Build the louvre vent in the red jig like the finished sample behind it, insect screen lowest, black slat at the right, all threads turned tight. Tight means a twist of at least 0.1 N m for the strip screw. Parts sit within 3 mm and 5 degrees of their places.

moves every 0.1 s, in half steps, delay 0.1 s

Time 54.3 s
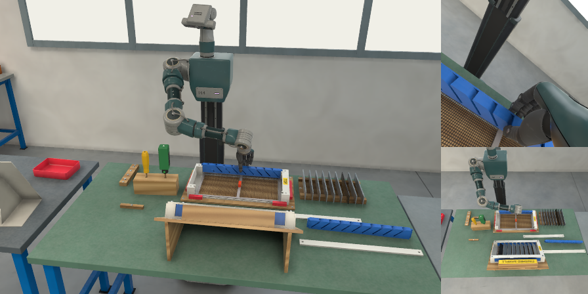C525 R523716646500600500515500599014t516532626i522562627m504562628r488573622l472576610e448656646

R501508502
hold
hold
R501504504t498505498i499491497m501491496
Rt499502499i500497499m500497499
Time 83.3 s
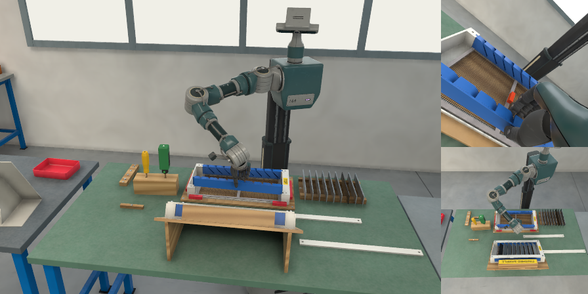C525 R515707599502600504517495598014t514533626i520562627m503562628r488573622l472575609e474627632

R504502499
R500500496499500498500
R500498496
R500498496
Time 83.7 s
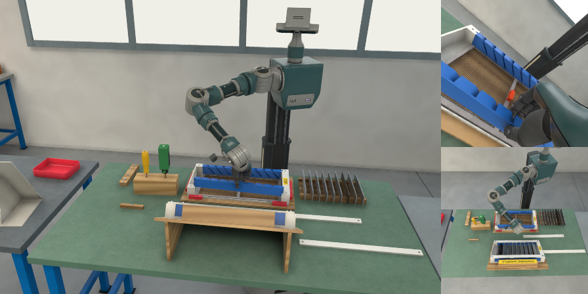C525 R516708598503600504517495598014t514533626i520562627m503562628r488573622l472575609e474627631

R499500498
R499504503
R498508507
R498506507
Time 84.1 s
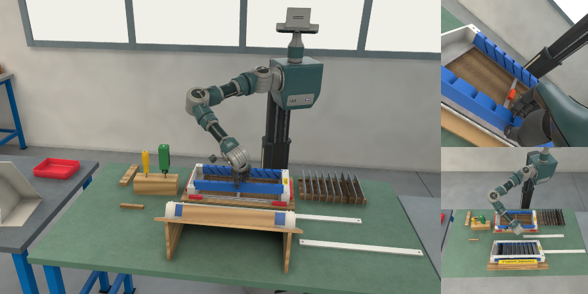C525 R515709598503600504517495598014t514533626i520562627m503562628r488573622l472575609e474628631

hold
hold
R501510504
R501522504
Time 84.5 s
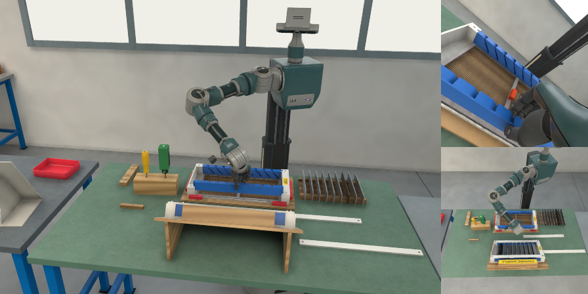C525 R515710598503600504517495598014t514533626i520562627m503562628r488573622l472575609e474628631

R500528504
R499526503
R499522503
R500516504
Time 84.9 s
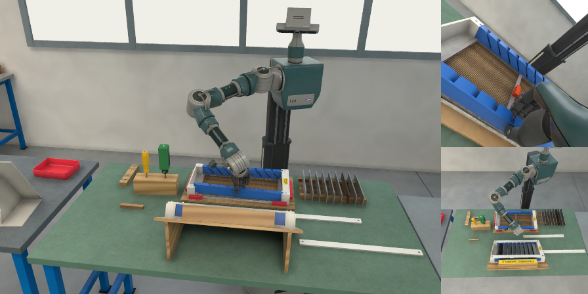C525 R515716598503600504517495598014t514533626i520562627m503562628r488573622l472575609e476630630

R501508504
R501502504
Rt499510497
Rt499515495
Rt500514496i500490497m501493497
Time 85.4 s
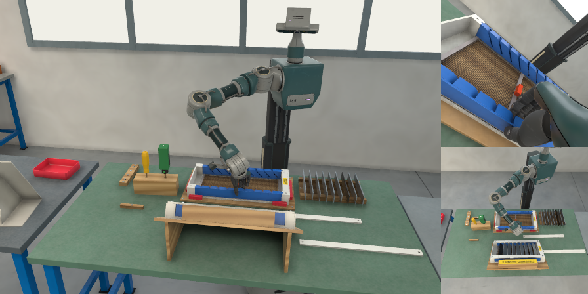C525 R515717598503600504517495598015t513531626i520560627m503561628r488573622l472575609e476630630

R501502502t500506499i500498500m500499500
Rt500501500i500502500m500502500
Rt501500500i500502500m500502500r500502500l500502500
Rt500499500i500502500m500502500r500503500l500503500
Rt500499500i500503500m500503500r500504500l500503500
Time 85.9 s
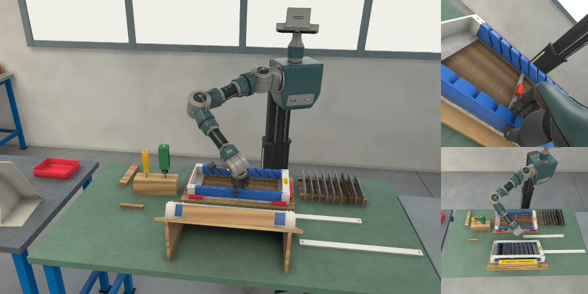C525 R515717598503600504517495598019t514530626i520563627m503564628r488575622l472577609e476630630

Rt500496499i500505499m500505499r500506500l500506500
Rt501494499i500506499m501506499r500508500l500508500
Rt501496499i500503499m501503498r500505500l500505500
Rt501499499m501500498r500501500l500501500
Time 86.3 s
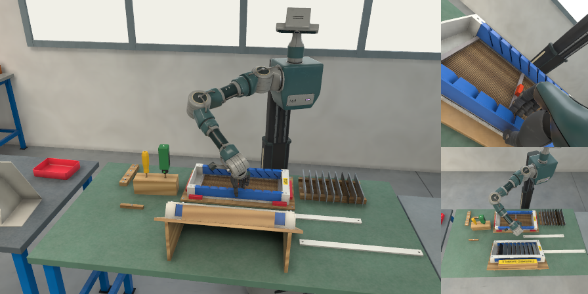C525 R515717598503600504517495598029t514525625i521569626m504569627r487583622l472585610e476630630

Rr500497500l500497500
Ri500499500m500499500r500496500l500496500
Rr500495500
Rr500495500l500496500
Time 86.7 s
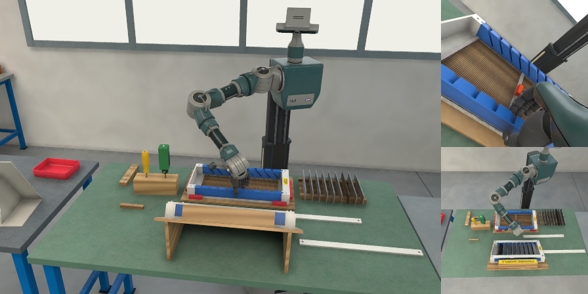C525 R515717598503600504517495598028t515526624i521568626m504568625r488579622l472581610e476630630

Rr500495500l500496500
R501496502r500496500l500495500
R501484502r500496500l500496500
R501466502r500496500l500496500
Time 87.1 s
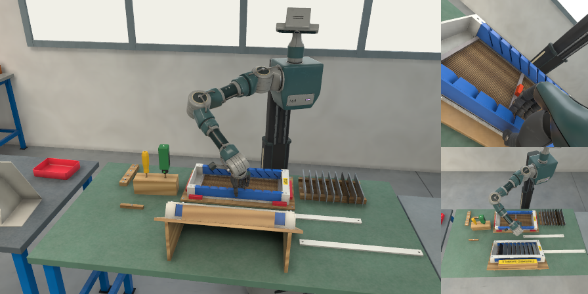C525 R515716598503600504517495598027t515526624i520568626m504568626r488573622l472576610e476630630

R501450504r500495500l500496500
R501442502l500496500
R503450503
R503464501
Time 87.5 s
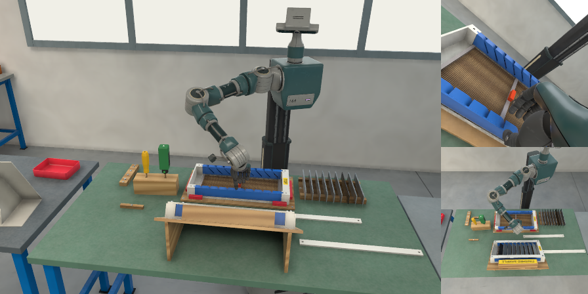C525 R515706598503600504517496598027t515526624i520568626m504568626r488568622l472571610e473627633

R503480501
R501492502
hold
hold
B497499496
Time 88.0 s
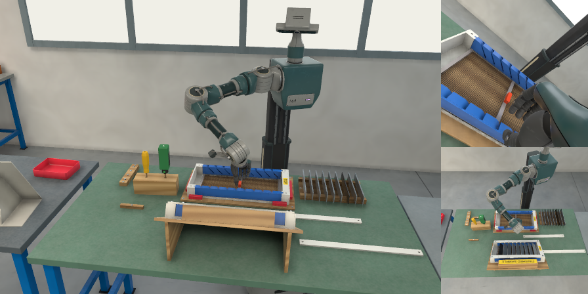C525 R515703598503600504517495598027t515526624i520568626m504568626r488568622l472571610e473626633

B489496484
B477491466
B464486449
B455483436
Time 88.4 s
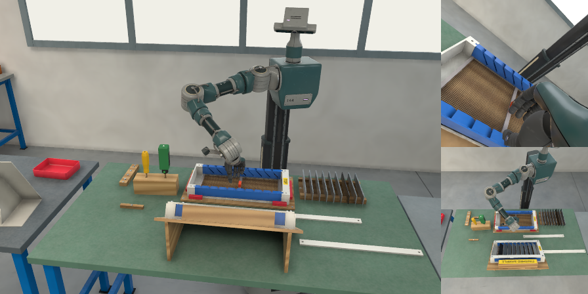C525 R502704611503600504525495597027t515526624i520568626m504568626r488568622l472571610e463626650

B450481429
B450482428
B453483434
B460486443
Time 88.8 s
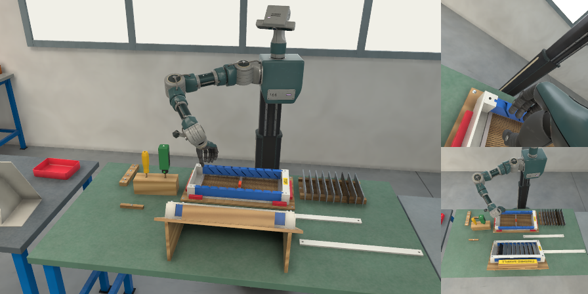C525 R474703648504600503544495590027t515526624i520568626m504568626r488568622l472571610e444626693

B470489457
B483493474
hold
hold
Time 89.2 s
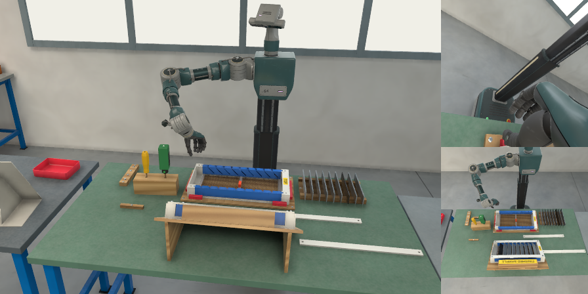C525 R465703666504600502551496586027t515526624i520568626m504568626r488568622l472571610e439626712

hold
hold
hold
hold
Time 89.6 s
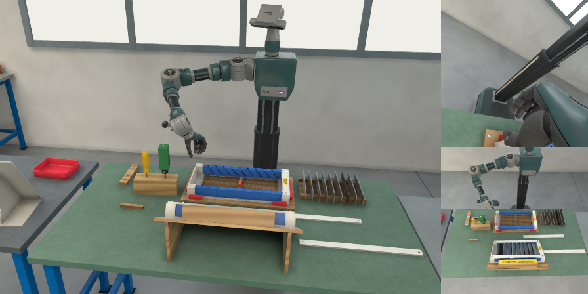C525 R465703664504600503551495586027t515526624i520568626m504568626r488568622l472571610e439626711

hold
hold
hold
Ri501501500
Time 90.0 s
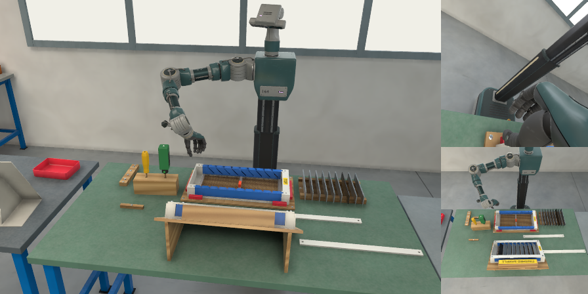C525 R465704664504600503551495586027t515526624i520568626m504568626r488568622l472571610e439626712

Rt500494502i501509502m500504501r500497499l501499500
Rt500481502i502522502m501516502r501483488l503490497
Rt500470500i502528500m502528501r502473469l507473482
Rt501470497i502525497m502532499r502478456l507469463
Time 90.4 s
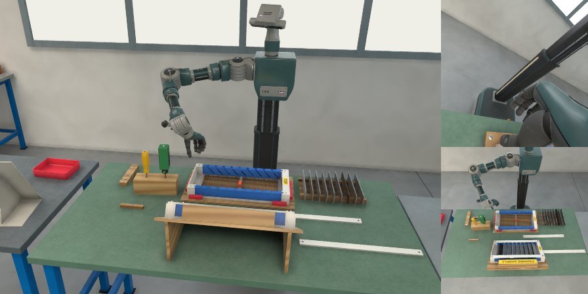C525 R465703664504600503551495586063t515508626i522589628m505584628r489550607l477557604e439626712

Rt501480497i501517497m502523498r501490463l501481459
Rm501511498r501498480l501495473
Rt500497499l500502487
Rr500500495l501501495
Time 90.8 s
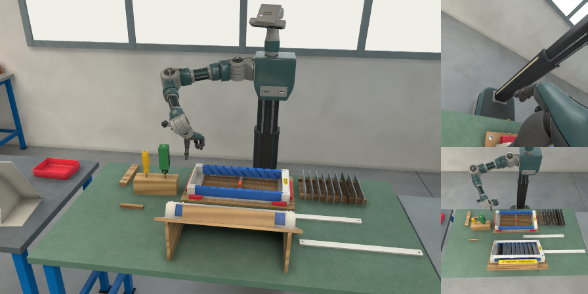C525 R465703664504600503551495586096t515488623i523604625m506606625r490539571l478538563e439626712

R502498499498504501500t500503501i500498501m500496500r500501496l501501497
R500498496494512502500
R500498489491522504500m500497500l500500499
R501496485487530505500r500500499
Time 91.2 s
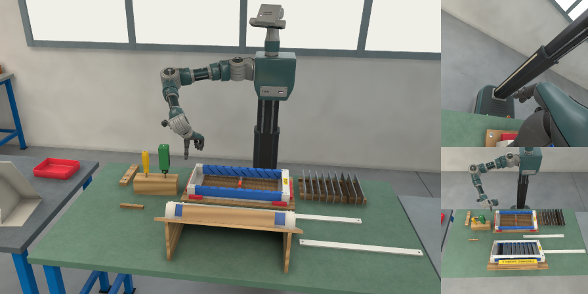C525 R465703663503600499558499582096t515491624i523602625m506602625r490540567l479539560e438626713

R499496481485534506500
R499496481483536506500
R501496480483536506500
R500496478483536506500
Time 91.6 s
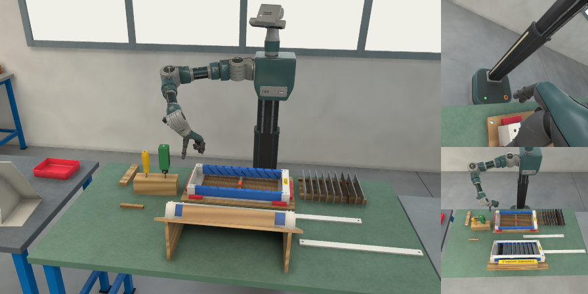C525 R464703658497599488576510564096t515491624i523602625m506602625r490540566l479539560e438624719

R500496478482536504500
R499498479482536504500
R501496480483536506500
R501496480483536506500
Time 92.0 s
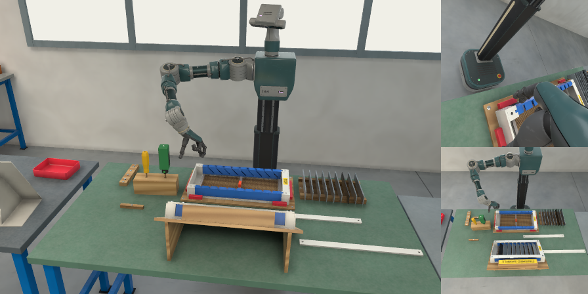C525 R463702653489597479589519541096t515491624i523602625m506602625r490540566l479539560e437622724

R500496478483536506500
R500498478483536506500
R502498478484536504500
R501496480484536504500
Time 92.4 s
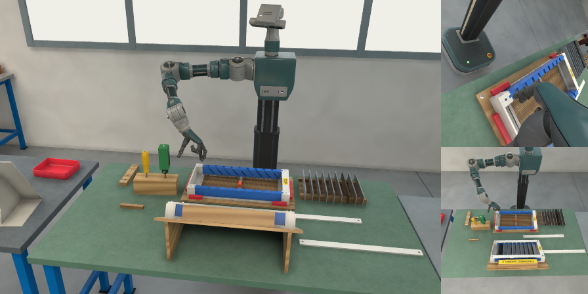C525 R463702648479594472595526514096t515491624i523602625m506602625r490540566l479539560e437621728

R500496478483534506500
R500496478483534506500
R500498478483536506500
R500498478483536506500
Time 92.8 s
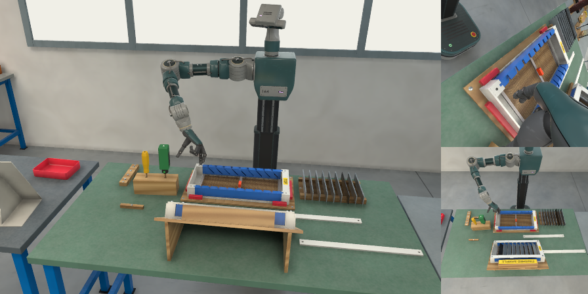C525 R461701643467589469594530487096t515491624i523602625m506602625r490540566l479539560e437620731

R502500478483536506500
R502498478483536506500
R502498478483536506500
R500498478483536506500
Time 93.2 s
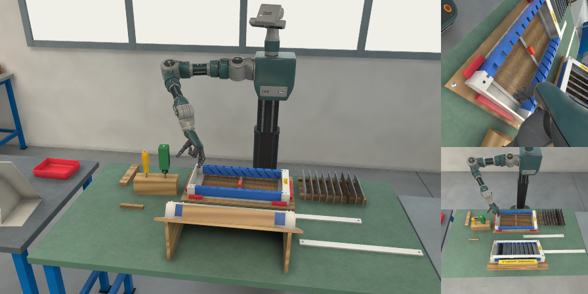C525 R460701638455584469586531460096t515491624i523602625m506602625r490540566l479539560e437620731

R502500478485536506500
R500500478485536506500
R500500477483536506500
R500500477483536506500
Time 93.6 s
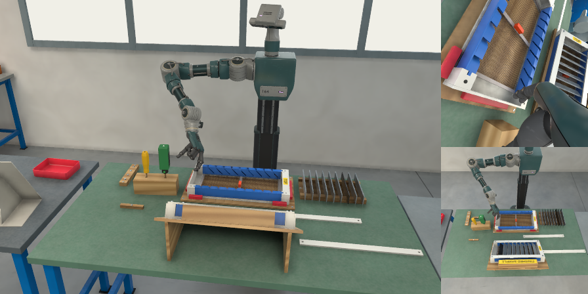C525 R460701633445579473572529436096t515491624i523602625m506602625r490540566l479539560e437622728

R502498476483536506500
R501498474483536506500
R499498475483536506500e503516463
R499498475483536506500
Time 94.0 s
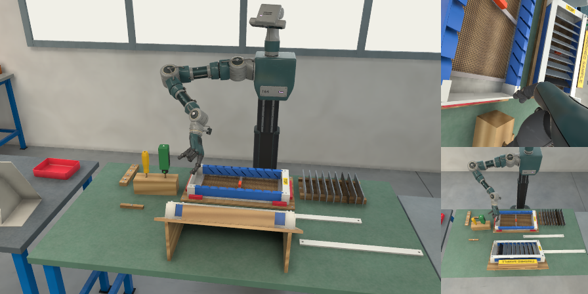C525 R459701628435574480552523418096t515491624i523602625m506602625r490540566l479539560e438626721

R499498475483536506500
R500500477483536506500
R499498475483536506500
R499498475483536506500
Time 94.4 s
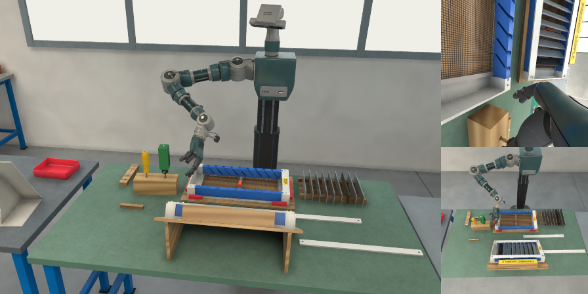C525 R458701623429569489528514405096t515491624i523602625m506602625r490540566l479539560e439631712

R497500475485536506500
R499498475485536506500
R498498477486534507500
R500500483488526507500
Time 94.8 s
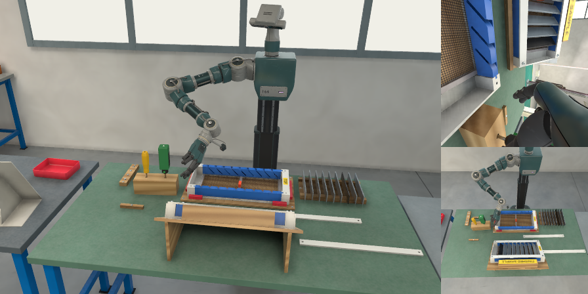C525 R457701618425566501503504400096t515491624i523602625m506602625r490540566l479539560e443638702

R500500489491518505500
R500498496
hold
R503498501500500500500
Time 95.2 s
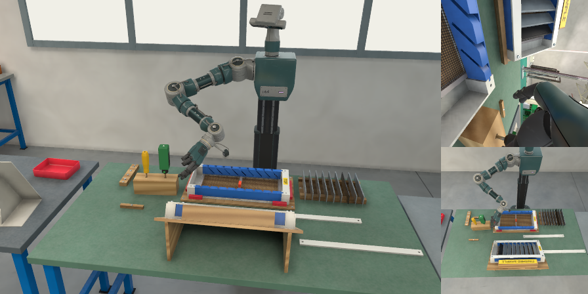C525 R457701616424564504494500400096t515491624i523602625m506602625r490540566l479539560e445640699

R503498501
R501506502
R494528507e502502499
R485550510500502500500
R474562512
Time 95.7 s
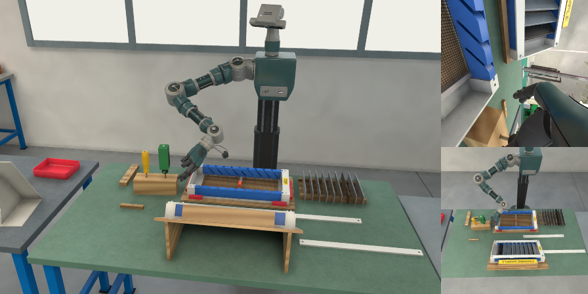C525 R455706617424564505494500400096t515491624i523602625m506602625r490540566l479539560e445641699

R472562511500502500500
R471544507
R476526505
hold
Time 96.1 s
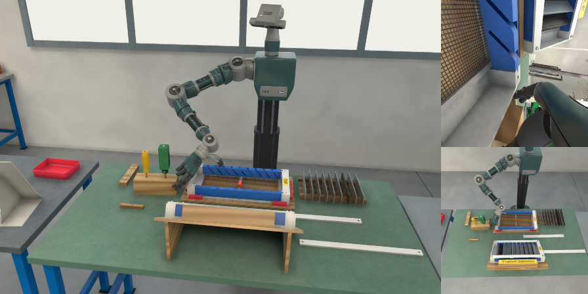C525 R449716618424564506493500400096t515491624i523602625m506602625r490540566l479539560e446644700

R499502503
R503498501
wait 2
Rt500502500m500499500
Rt500505500i500496500m500495500
Rt500505500
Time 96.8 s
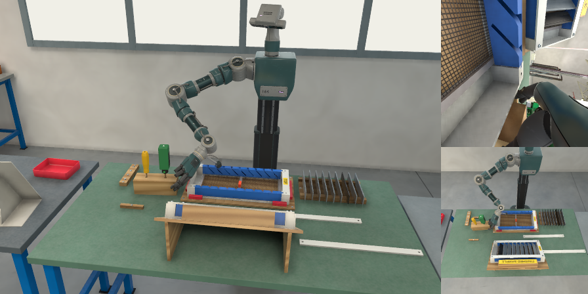C525 R448717618424564506493500400094t515493624i523602626m506602625r490540566l479539560e446644700

Rt499505500i500496500m500495500
Rt499505500i500496500m500495500
Rt500505500i500496500m500495500
Rt500505500i500496500m500495500
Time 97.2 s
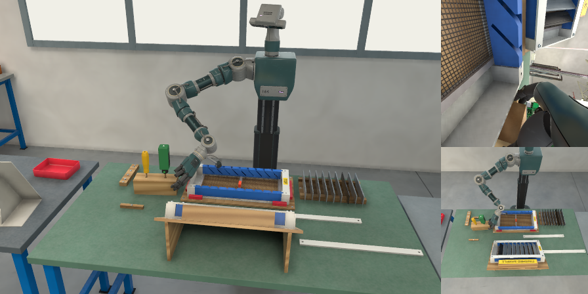C525 R448717618424564506493500400080t515500624i523595626m506595625r490540566l479539560e446644700

Rt500505500i500497500m500495500
Rt500505500i500497500m500495500
Rt500505500i500497500m500495500
Rt500505500i500497500m500499500
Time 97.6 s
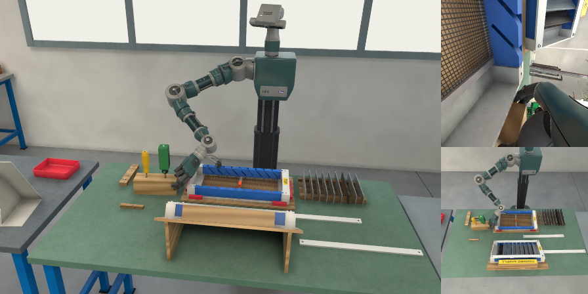C525 R448717618424564506493500400070t515506624i523591626m506589625r490540566l479539560e446644700

Rt500499500i500497500
Rt500499500i500496500m500501500
Rt500505500i500499500m500497500
Rt501523498i500491500m500489499r500501498l500500498
Rt502538493i499483499m500481497r500500497l501500497
Rt503544489i499478498m499478495r500500497
Rt503542490r500500497l501501497
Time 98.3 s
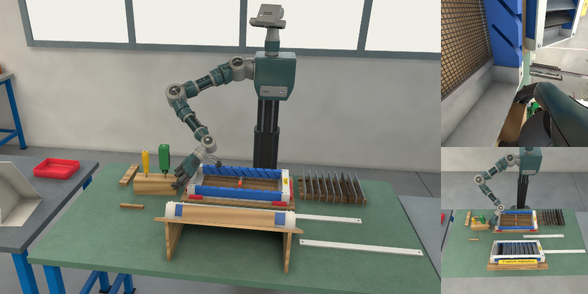C525 R448717619424564506493500400064t515509624i523588625m506588625r490540564l479539557e446644700

Rt503544489i499476498m499476495r500500497
Rr500500497l500500498
Rt504544488r500500497l500500498
hold
Rr500501497l500501498
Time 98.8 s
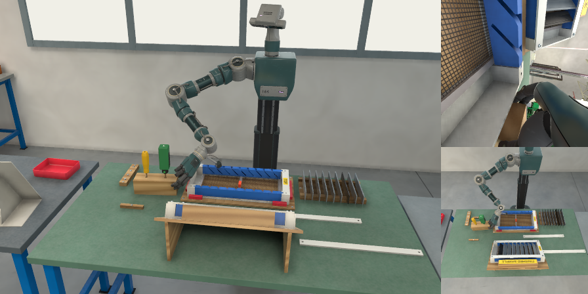C525 R448717619424564506493500400063t515509625i524588626m506588625r491540559l479540553e446644700

hold
R503498501
Rr499501499l500501499
hold
hold
Rr500501499l502497502
hold
Rl502498502
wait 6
R484498502500496500500
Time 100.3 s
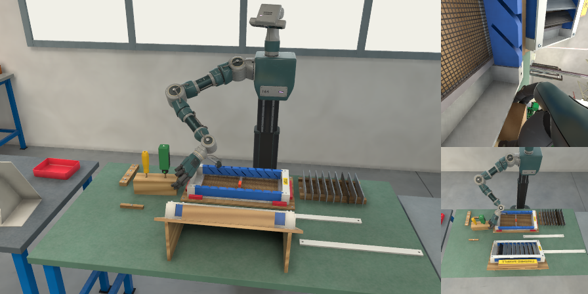C525 R448717618424564506493500400063t515509625i524588626m506588625r490542557l480539553e446644700

R465498503500492500500
R448498503500490500500
R444498504498488501500
R445500506498488501500
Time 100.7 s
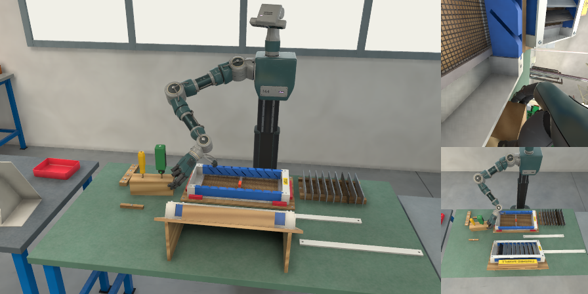C525 R441717618424565502498501400063t516509625i524588626m506587625r490542557l480539553e443641705

R446500505500488500500
R446498505500488500500
R445500506500490500500
R445500506498490501500
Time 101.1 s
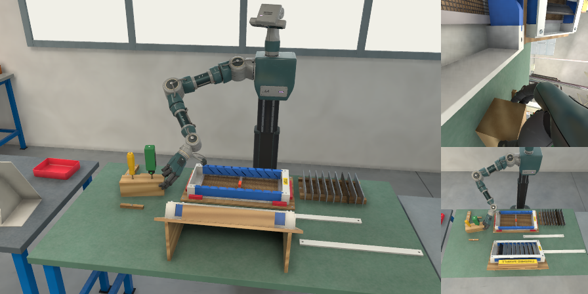C525 R431716618424565496506501400063t516509625i524588626m506587625r490542557l480539553e441637710

R445500506498488501500
R445500506500488500500e493482515
R445500506500490500500
R448500504500490500500
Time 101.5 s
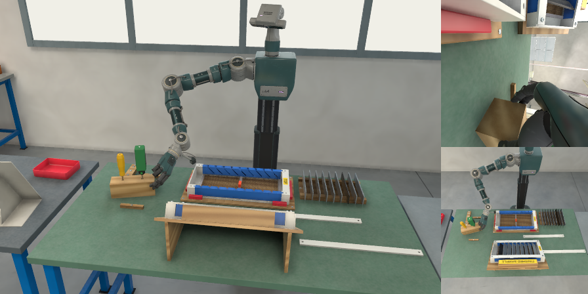C525 R420716619424565490514501401063t515509625i524588626m506587625r490542557l480539553e440634713

R455500506500490500500
R472500506
R489500504
hold
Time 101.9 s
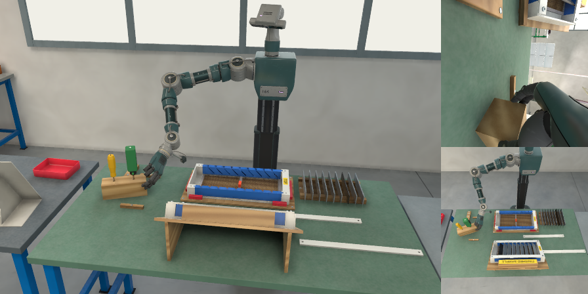C525 R413716619425565486519500402063t515509624i524588626m506587625r490542557l480539553e439633715

hold
Rt501523497i499488500m500488499l500500501
Rt500501500i500500501m500499500l500500501
Rt500499500i500501500m500501500l501500500
R499500503t500499500i500501500m500501500l501500500
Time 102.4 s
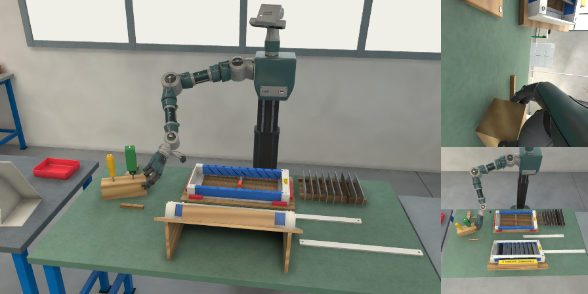C525 R413716619425565486519500402066t515507624i524589626m506589625r490542556l479538554e439633715

Rt500499500i500502500m500502500
Rt500498500i500502500m500502500
Rt500491500i500508500m500508500r500500503l500500502
Rt500487499i500512499m500513499r500499504l500500503
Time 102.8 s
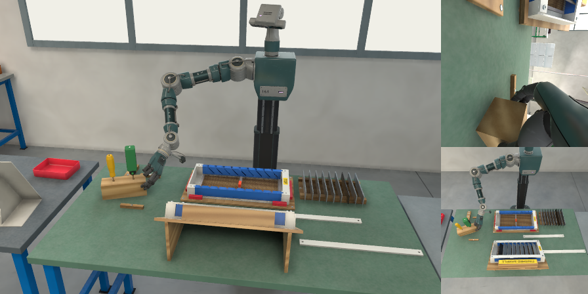C525 R412717619425565486519500402071t515505624i524592626m506591625r490542556l479538554e439633715

Rt500487500i500512499m500514500r500497505
Ri500507499m500507500r500499505l500500502
Rt500498500i500501500m500501500r500499505l500500502
Ri500498501m500497500r500501503
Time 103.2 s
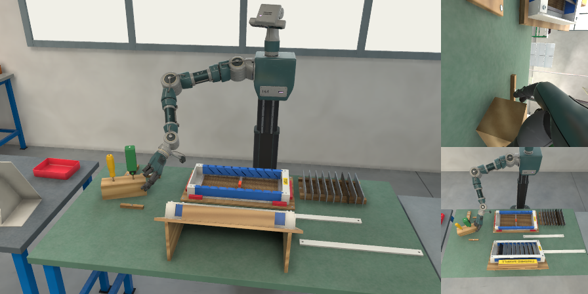C525 R412717619425565486519500402096t515490624i524605625m506605625r490540563l479538557e439633715

Ri500497501r500500502l500500501
Rl500501501
Rr500500501
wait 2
R519484506
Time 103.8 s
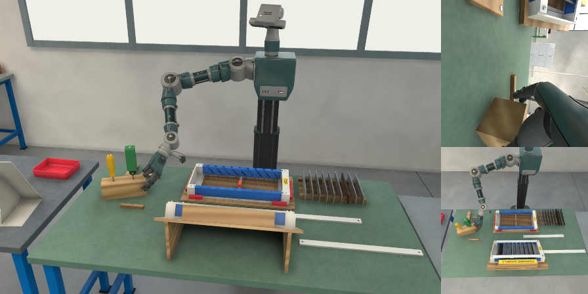C525 R412717619425565486519500402096t515491624i524602626m506603625r490540566l478539559e439633715

R537466508
R544440509
R540426509
R528432507
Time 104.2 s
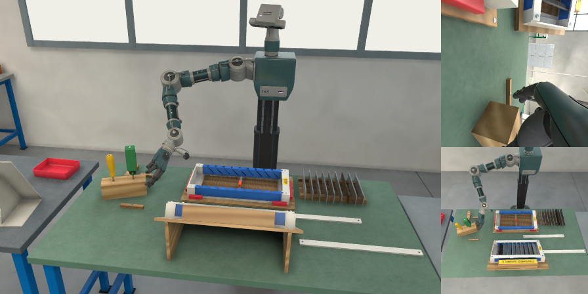C525 R419709620425565486519500402096t515491624i524602626m506603625r490541566l478539559e438629720

R518448504
R510472503
hold
hold
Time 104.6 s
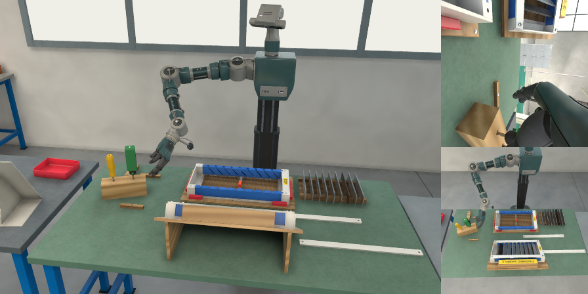C525 R422700621425565486519500402096t515491624i524602626m506603625r490541566l478539559e437626722

hold
B500504500
B500514500
B500529499
B500544499
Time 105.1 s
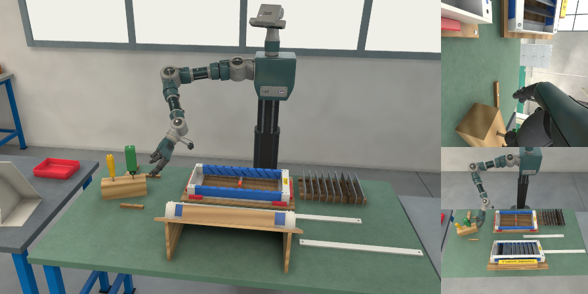C525 R424700621425565486519500402096t515491624i524602626m506603625r490541566l478539559e443626721

B500555498
B500561499
B500562498
B500559499
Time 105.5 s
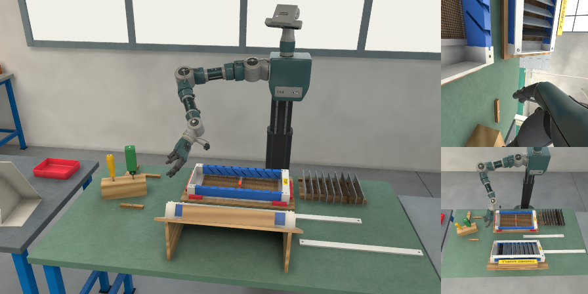C525 R447699618425565486519500402096t515491624i524602626m506603625r490541566l478539559e466627719

B500551498
B500540499
B500525499
hold
